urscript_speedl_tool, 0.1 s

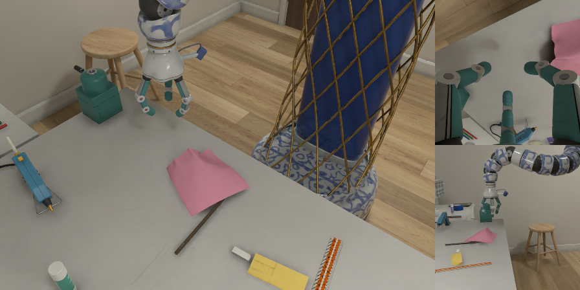R -115 518 670, -3 100 1, -3 1 -100, 57, tips 0 -36 147, 31 19 146, -31 18 146. Camera 618, 0 69 72, 100 -1 0

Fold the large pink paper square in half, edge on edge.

speedl(in_tool([0.053, 0.081, 0.019, -0.05, -0.06, -0.69]), a=5)
rq_move(161)
set_thumb([0.000, -0.028, 0.000])
set_index([0.020, 0.005, 0.000])
set_middle([-0.020, 0.005, 0.000])
